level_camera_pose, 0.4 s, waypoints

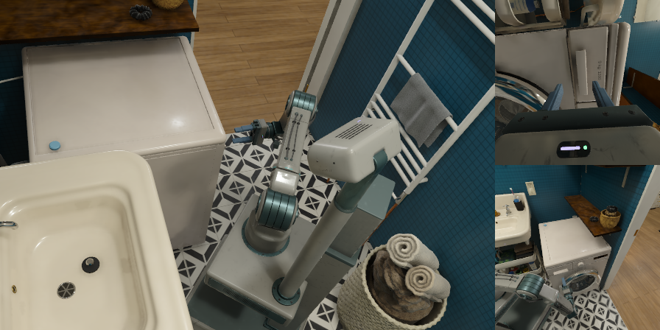R 180 1302 1141, -94 0 -33, 0 -100 0, 57. Camera 2016, 14 79 60, 99 -17 0
R545825535406500467500400500057

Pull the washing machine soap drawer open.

R542825534406500467500400500057
